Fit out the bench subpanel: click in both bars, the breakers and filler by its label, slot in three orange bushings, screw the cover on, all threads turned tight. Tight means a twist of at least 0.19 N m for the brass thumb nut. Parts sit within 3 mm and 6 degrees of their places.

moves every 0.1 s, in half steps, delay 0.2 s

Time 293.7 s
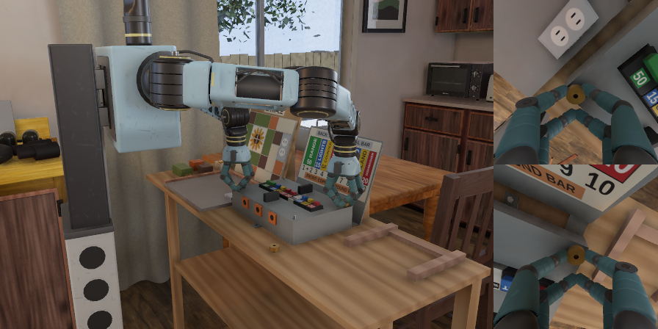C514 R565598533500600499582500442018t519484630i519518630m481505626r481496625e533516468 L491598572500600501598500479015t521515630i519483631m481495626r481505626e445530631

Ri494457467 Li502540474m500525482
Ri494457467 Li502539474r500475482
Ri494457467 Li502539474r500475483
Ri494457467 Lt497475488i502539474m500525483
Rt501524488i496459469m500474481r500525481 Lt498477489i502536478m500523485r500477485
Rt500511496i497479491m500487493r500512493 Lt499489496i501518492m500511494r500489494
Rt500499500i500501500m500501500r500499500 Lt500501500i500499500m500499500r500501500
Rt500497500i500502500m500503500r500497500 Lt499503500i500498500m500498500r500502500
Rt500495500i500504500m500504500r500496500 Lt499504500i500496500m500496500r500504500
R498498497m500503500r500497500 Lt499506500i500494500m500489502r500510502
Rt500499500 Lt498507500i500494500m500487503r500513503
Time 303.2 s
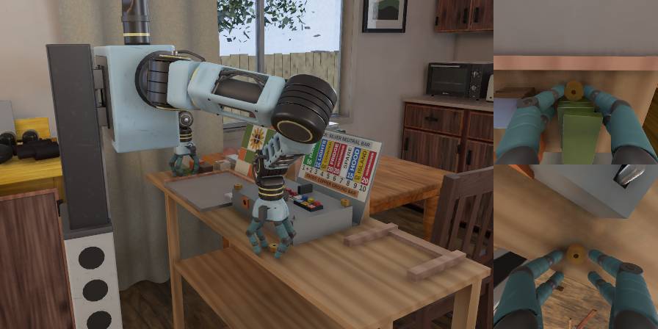C514 R514614497500600500588500452036t518474631i519526631m481526631r481473631e524519433 L438614665500600500414500448020t519515631i519479633m481460631r481539631e387510635

hold
Rt500505500m500496500
Rt500505500i500494500m500496500r500506500
Rt500505500i500499500r500505500
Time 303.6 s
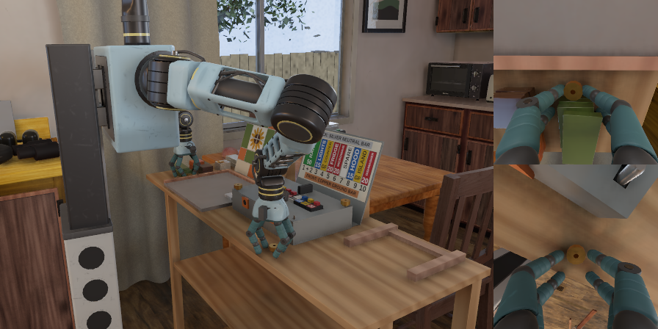C514 R514614497500600499588500452029t518477631i519523631m481521631r481477631e524519433 L438614665500600500414500449020t519515631i519478634m481460631r481539631e387510635

Rt500507498i500487496m500488496r500512496
Rt500517493i500472487m500474488r500526488
Rt500521489i500464480m500468482r500531482
Rt500517492i500470485m500481489r500519489
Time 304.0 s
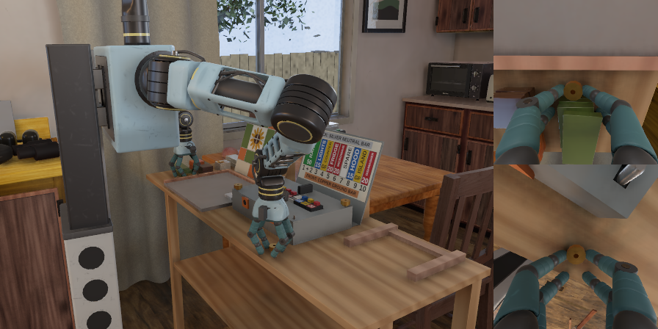C514 R514614497500600499588500452022t518482631i519520631m481513629r481486630e524519433 L438614665500600500414500449020t519515631i519478634m481460631r481539631e387510635

Rt500516493i500472487m500487493r500513493
Rt500514495i500475489m500489495r500511495
Rt500514496i500476490m500490496r500510496
Rt500513496i500477490m500491496r500509496
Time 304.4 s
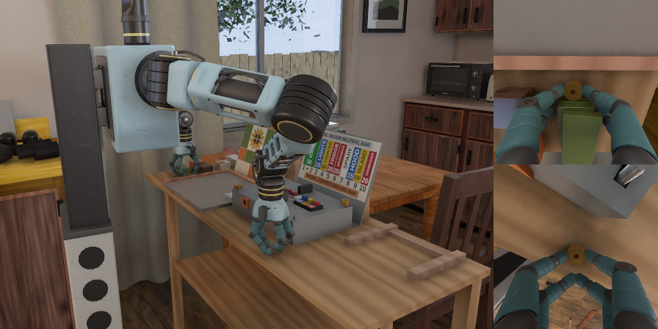C514 R514614497500600499588500452019t518483630i519518631m481505626r481494627e524519433 L438614665500600500414500449020t519515631i519478634m481460631r481539631e387510635

Rt500513496i500478491m500492496r500508496
Rt500511496i500480492m500494497r500506497
Rt500509497i500484494m500497498r500503498 L498498497500498500500
Rt500508497i500485495m500498499r500502499 L497496495500492500500
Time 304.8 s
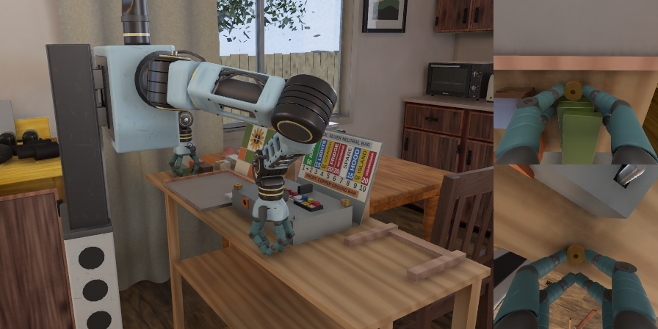C514 R514614497500600499588500452020t518482630i519518631m481505627r481493627e524519433 L438614665500600500414500449020t519515631i519478634m481460631r481539631e387510635

Rt500508498i500486496m500499500r500501500 L497488495500490500500
L497478495
Ri500485495m500497499r500503499 L498466494
Ri500486495m500498499r500502499 L499458496
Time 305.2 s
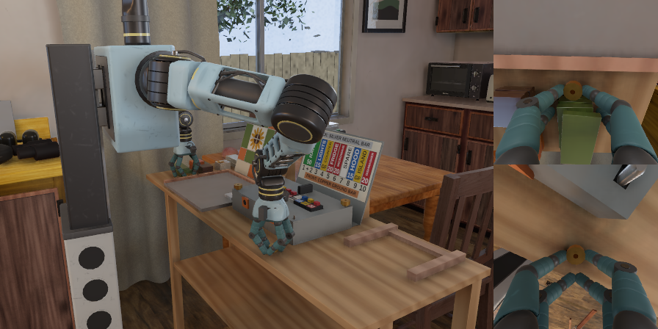C514 R514614497500600499588500452021t518482631i519519631m481506627r481492628e524519433 L438613665500600500416500445020t519514631i519478634m481460631r481539631e386510634

Rt500507498i500488496m500499500r500501500 L499452496
Rt500506498i500490496m500502500r500499500 L501450494
Rt500505499i500491497m500503501r500498501 L501458494500498500500e490484493
Ri500492497m500503501r500497501 L501472494e495488496
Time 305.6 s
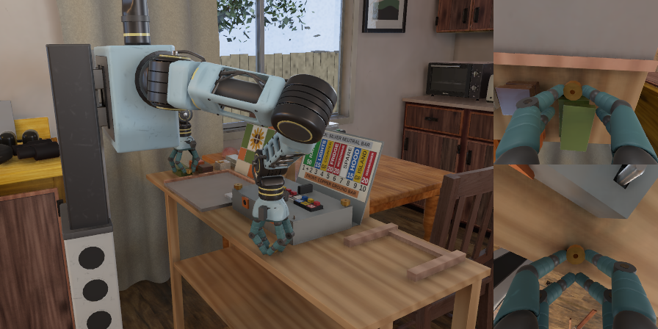C514 R514614497500600499588500452021t518482631i519519631m481506628r481492628e524519433 L438608664500600500417500445020t519514631i519478634m481460631r481539631e384508633

Le499490498
Ri500491497r500499500
Rr500499500
hold
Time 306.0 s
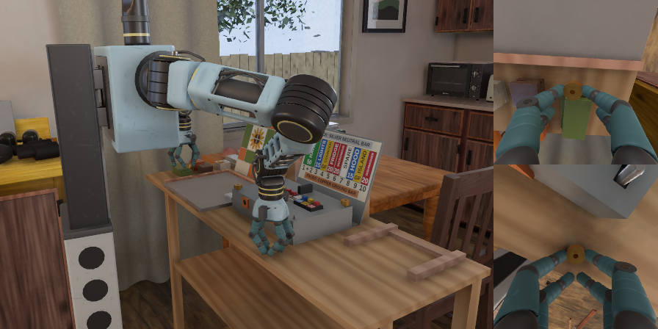C514 R514614497500600499588500452022t518481631i519519631m481509629r481490629e524519433 L438603664500600500417500444020t519514631i519478634m481460631r481539631e382506632

hold
Lt500502501m500515500r500485500
L499498498t499503501m500513501r500487501
Lt499503501m500513501r500487501
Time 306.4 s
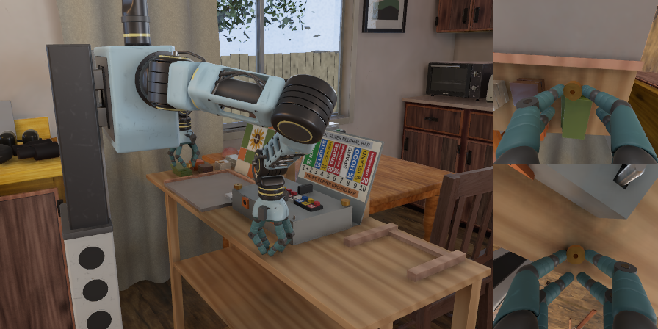C514 R514614497500600499588500452022t518481631i519519631m481509629r481489629e524519433 L438603664500600500417500444020t519515631i519478634m481462631r481538631e382505632

Lt499498499m500512500r500488500
Lt500491498m500513500r500487500
Lt501485495m500512499r500489499
Lt501480493
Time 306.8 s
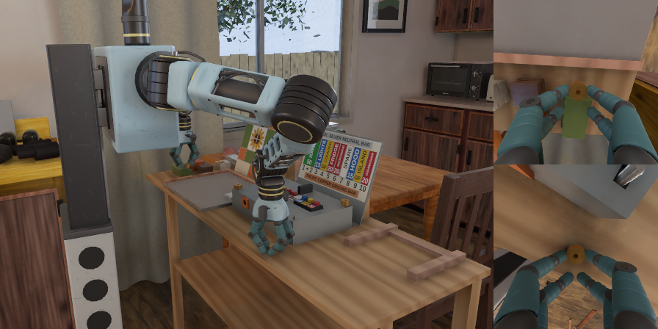C514 R514614497500600499588500452022t518481631i519519631m481509629r481489629e524519433 L438603664500600500417500444021t518522633i519484633m481478632r481521632e382505632

hold
hold
Lt500501501r500499500
Lt500504501
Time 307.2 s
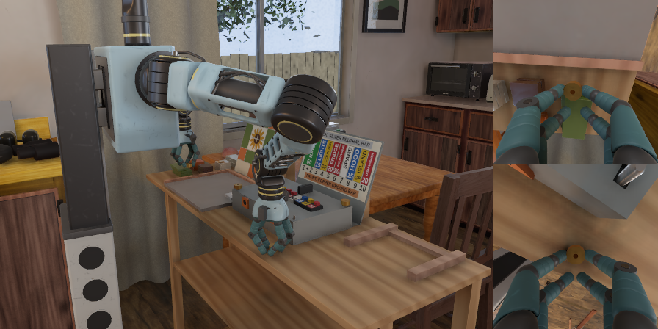C514 R514614497500600499588500452022t518481631i519519631m481509629r481489629e524519433 L438603664500600500417500444019t519513630i519477634m481486631r481515631e382505632

Lt500506502
Lt500501500
Lt500494499
R499496498 L500496497500498500500t500487496
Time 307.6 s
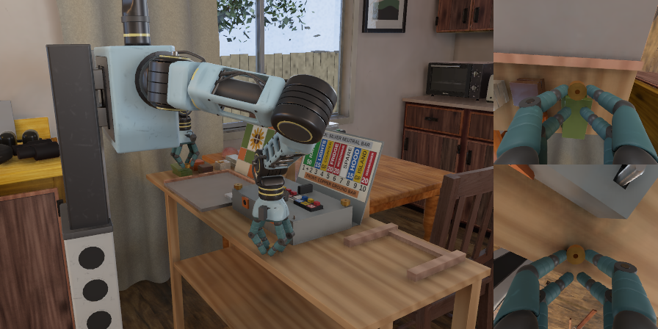C514 R514614497500600499588500452022t518481631i519519631m481509629r481489629e524519433 L438603664500600500417500444021t519522633i519485632m481486631r481514631e382505632

R502480499 L509482491500486500500
R503458500502494499500 L523466484500470500500
R509436506502462499500 L544456469500436500500t500494498
R516420508500428500500 L563452455500404500500t500491497
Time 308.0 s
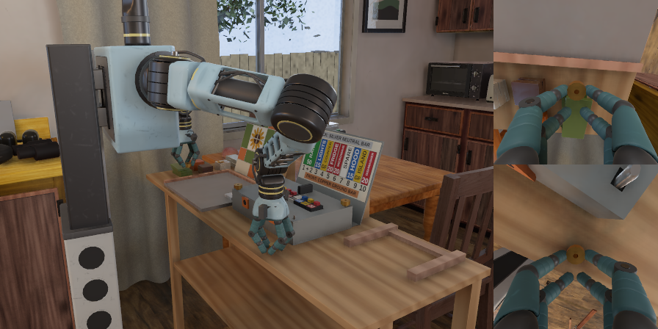C514 R514611497500600500588500452022t518481631i519519631m481509629r481489629e524518432 L439601663500600500421500439020t519519632i519482633m481486631r481514631e382505632

R525416514500396500500 L576458445500380500500t500489497
R531420520498378501500e505450507 L582462443499368498500t500486495e521510512
R539428526500368500500e509452516 L584468442499362498500t500484495e537522520
R544434530500366500500 L584470442499362498500t500483494e542526521
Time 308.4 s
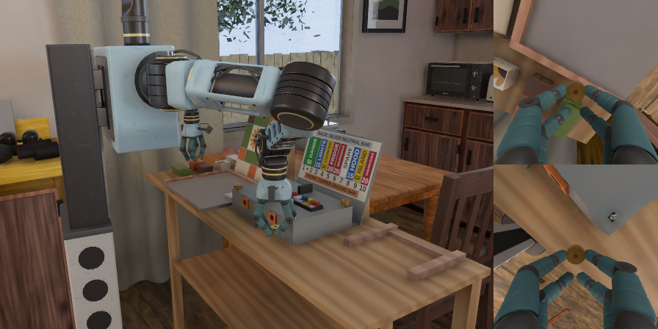C514 R518599499500600500600500498022t518481631i519519631m481509629r481489629e524512430 L450594656500600500467500406020t519517632i519481633m481486631r481514631e384506634

R549440534500364500500 L586470441499362498500
R554450538500368500500 L586470441499362498500
R561474540500388500500 L584470442500360500500
R563500543500414500500 L584472442500360500500
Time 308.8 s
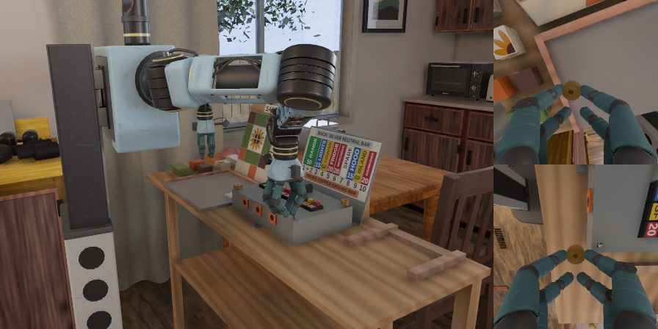C514 R524590504500600500581500558022t518481631i519519631m481509629r481489629e525506433 L462590648500600500532500405019t519512630i519476634m481486631r481514631e389509636

R548522532500446500500 L584472442500362500500
R528532519 L586472441499362498500e575526515
R510526507 L585470439499362498500
L585470439499362498500
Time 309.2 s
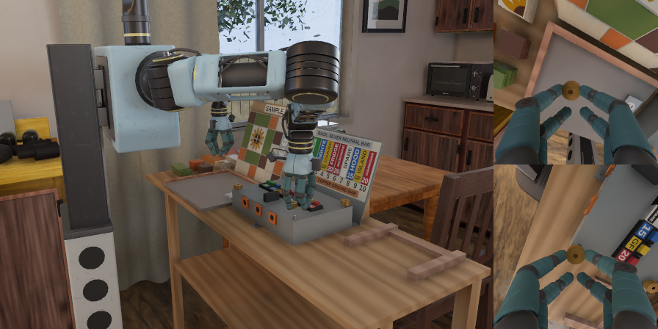C514 R533590510500600500547501588022t518481631i519519631m481509629r481489629e528505439 L476586639500600500589501453019t519511630i519476634m481486631r481514631e399515639

R499506498t500506498i500492498 L583470441500362500500
L584470442500362500500
L584470442500362500500
L584472442499362498500
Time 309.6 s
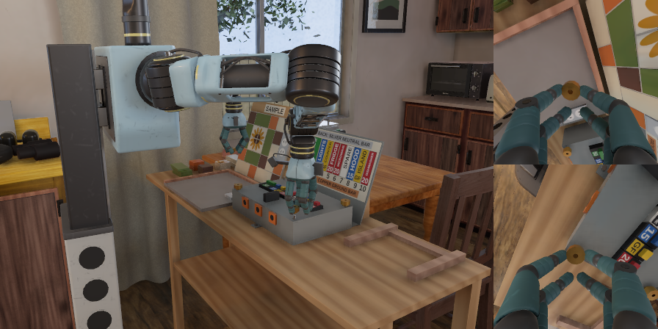C514 R534593511500600500545500590022t518482631i519519631m481509629r481489629e529506441 L491581629500600500593500536019t519511630i519476634m481486631r481514631e416519641

Ri500490497m500499500r500501500 L584472442499360498500
L584472442499360498500
L585470439500362500500
L585472439500362500500e597504467
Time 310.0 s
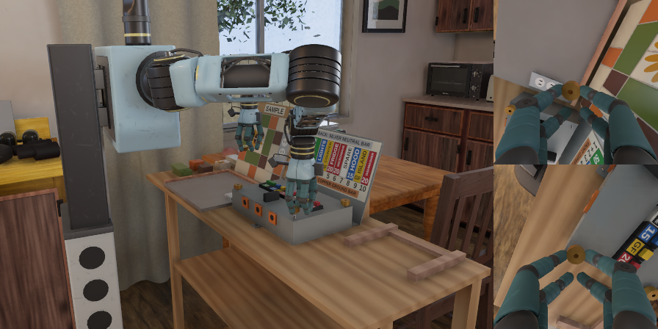C514 R534593511500600500545500590022t518482631i519519632m481509629r481490629e529506441 L505576620500600500542500591019t519511630i519476634m481486631r481514631e431523638

L586472441500362500500
Ri500491497m500501500r500499500 L587480440502364499500
Rt500505498 L591506438502378499500
Rt500504499i500492498m500502501 L591540435500398497500
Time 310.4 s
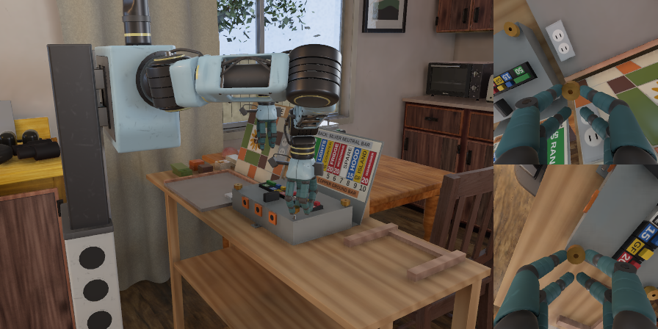C514 R534593511500600500545500589022t518482631i519519632m481508629r481490629e529506441 L519572611499600500469500595019t519511630i519476634m481486631r481514631e446524633

Rm500501500 L570580450499432498500
Rt500506498i500489497m500498499r500502499 L544608469
Rt500507498m500497499r500503499 L518602484
L504580495500496497500
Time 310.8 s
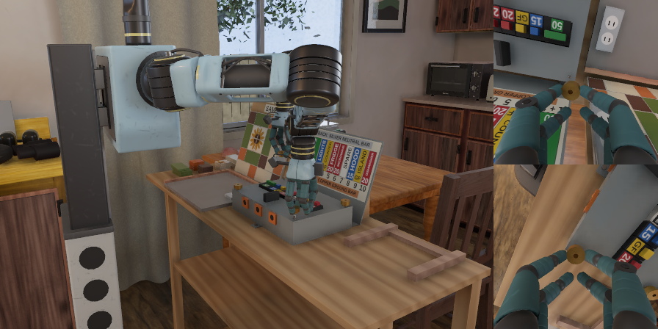C514 R534593511500600500545500590022t518481631i519519632m481509629r481489629e529506441 L532582602499600500430499572019t519511630i519475634m481486631r481514631e458528623

Rm500499500r500501500 L497548500
hold
Rt500505498i500491497m500502500r500498500
Ri500492498m500503501r500498501
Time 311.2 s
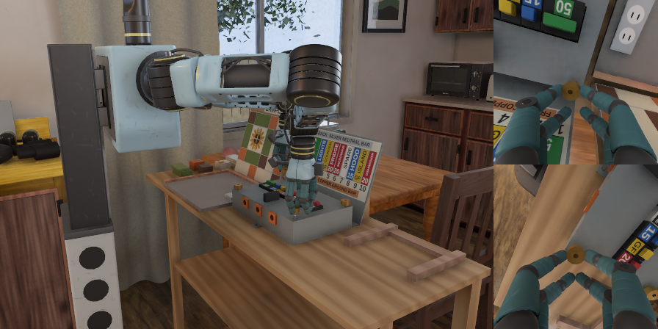C514 R534593511500600500545500590021t518482631i519519632m481507628r481491628e529506441 L533592602500600500429500570019t519511630i519475634m481486631r481514631e459532621

Rt500504499i500493498r500497501
Rt500506498i500490497m500500501r500500501
Rt500507498i500487496m500497499r500503499
hold
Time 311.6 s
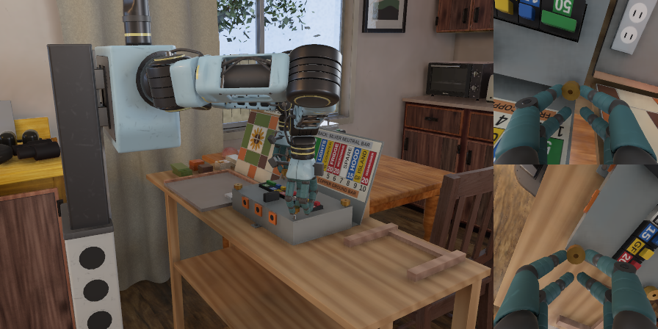C514 R534593511500600500545500589021t518482631i519519632m481509629r481490629e529506441 L533593602500600500429500571019t519511630i519475634m481486631r481514631e459532621

Ri500488496
Rt500506498i500490497m500500499r500500499
Ri500491497m500501500r500498500
Rm500502501r500498501
Ri500490496m500500501r500500501
Rt500507498i500487496m500498500r500502500
Rm500497499r500503499
R497496500i500488496m500498499r500502499 L496498501
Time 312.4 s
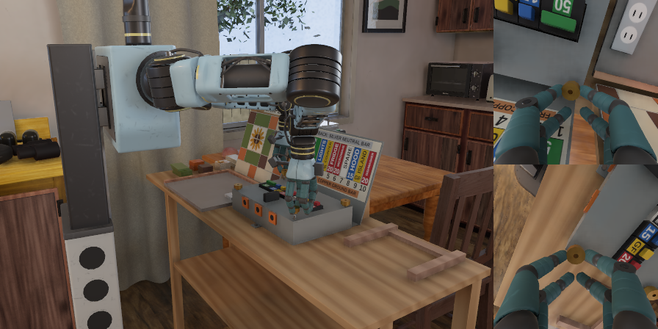C514 R534593511500600500545500590021t518482631i519519632m481508629r481490629e529506441 L533593602500600500429500571019t519511630i519475634m481486631r481514631e459532621

Ri500490497m500501500r500499500
Rt500506498i500491497m500502500
Rt500505499m500503501r500498501
Rr500498501
Rt500506498i500490497m500500501r500499500
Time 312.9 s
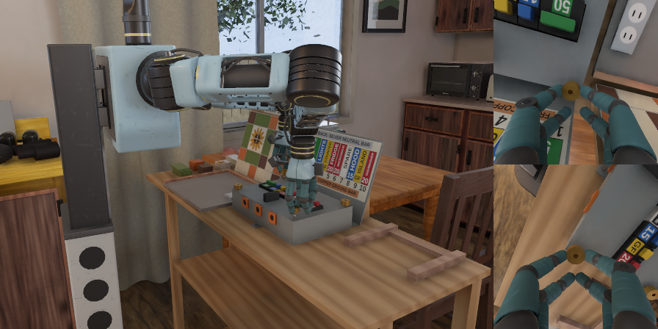C514 R534593511500600500545500589021t518482631i519519632m481508628r481491628e529506441 L533593602500600500429500571019t519511630i519475634m481486631r481514631e458532622

Rm500499500
R498502501500492500500t500506498i500491497m500500499 L497502502500492500500
R499506506500476500500 L493506505500482500500
R500512507500462500500 L490512507500470500500
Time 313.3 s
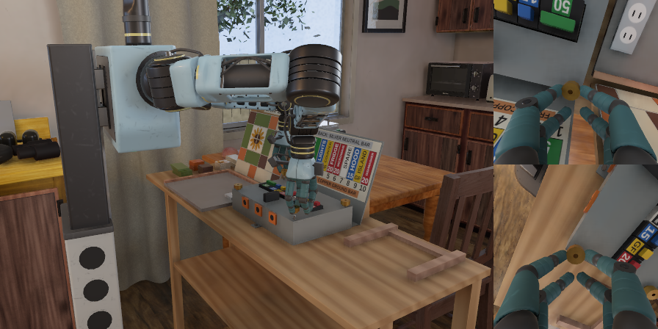C514 R534593511500600500545500589021t518482631i519519632m481509629r481490629e529506441 L533593602500600500429500571019t519511630i519475634m481486631r481514631e458532622

R500514510500452500500t500507498i500488496m500498499r500502499 L489514505500464500500
R500514507500456500500t500508498i500486496m500496499r500504499 L491514504500468500500
R498514504i500485495m500495499 L494512502
R497512500500494500500t500508497i500486495r500503499 L498512501500498500500
